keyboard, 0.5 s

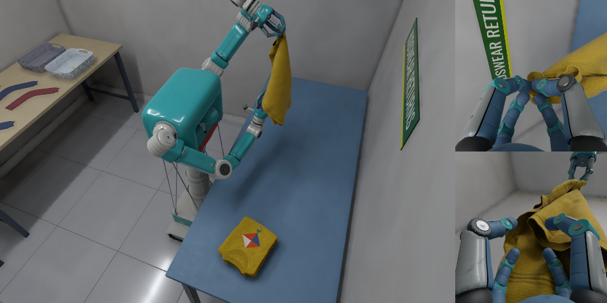R 166 914 1175, 33 -89 32, 45 -15 -88, 49, tips 0 -31 123, 31 0 123, 0 31 123, -31 0 123. L 192 579 1135, 76 57 -31, -64 59 -50, 5, tips 0 10 119, 6 0 119, 0 -9 119, -7 0 119. Base. Camera 1383, -3 75 66, 100 4 0

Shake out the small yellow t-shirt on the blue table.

R> d8 r6 w1 i5 q14 j5 x1 L> x5
